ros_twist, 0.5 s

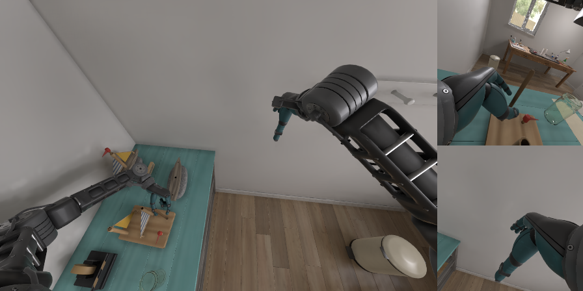R 608 -22 531, 9 12 -99, 98 15 10, 96, tips 15 -12 123, 21 106 124, 4 106 125, -13 107 122. L 279 333 119, -73 -37 -58, -45 89 0, 21, tips 15 -21 125, 15 -71 126, 6 -43 75, -10 -40 66. Base. Camera 229 27 855, 56 22 -80, 37 -93 0

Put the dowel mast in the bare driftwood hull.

right_twist: {linear: {x: 0.000, y: 0.000, z: 0.000}, angular: {x: 0.00, y: 0.00, z: 0.00}}
right_gripper: {position: 0.096}
right_thumb: {thumb_x: 0.000, thumb_y: 0.000, thumb_z: 0.000}
right_index: {index_x: 0.000, index_y: 0.000, index_z: 0.000}
right_middle: {middle_x: 0.000, middle_y: 0.000, middle_z: 0.000}
right_ring: {ring_x: 0.000, ring_y: 0.000, ring_z: 0.000}
left_twist: {linear: {x: -0.001, y: 0.000, z: -0.001}, angular: {x: 0.00, y: 0.00, z: 0.00}}
left_gripper: {position: 0.000}
left_thumb: {thumb_x: 0.012, thumb_y: -0.034, thumb_z: 0.000}
left_index: {index_x: 0.010, index_y: 0.016, index_z: 0.002}
left_middle: {middle_x: -0.002, middle_y: 0.004, middle_z: -0.016}
left_ring: {ring_x: 0.000, ring_y: 0.004, ring_z: -0.014}
cmd_vel: {linear: {x: 0.000, y: 0.000}, angular: {z: 0.000}}
